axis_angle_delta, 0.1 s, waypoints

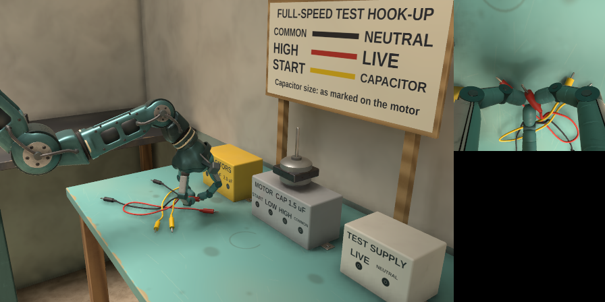R 144 527 893, -3 5 -100, -43 -90 -3, 13, tips 0 -14 135, 14 8 136, -12 7 135. Base. Camera 978 85 1341, -80 51 -32, 54 84 0

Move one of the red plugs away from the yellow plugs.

position: -3.1 -3.7 4.3; rotation: 0.18 0.31 -0.93 19.8; gripper: 0.0; thumb: 0.0 0.1 -0.1; index: -0.6 -0.4 -0.4; middle: 0.3 -0.2 -0.3
base: 0.0 0.0 0.0
